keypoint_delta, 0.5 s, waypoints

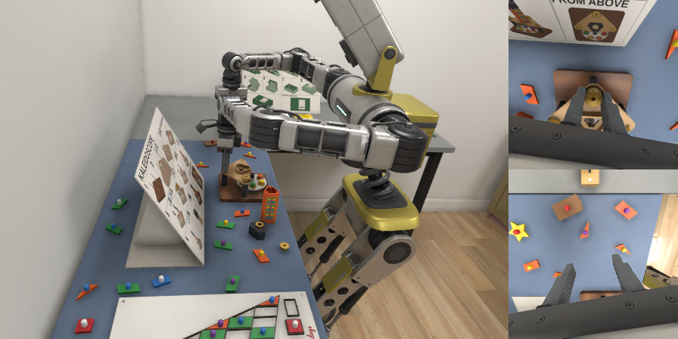R -47 523 1303, 1 100 0, 94 0 34, 56. L -43 585 1041, 0 100 0, 5 0 100, 24. Base. Camera 675, 4 49 87, 100 -9 0

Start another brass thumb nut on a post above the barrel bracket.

R500500500 L500501500538501498460501501 B500500500
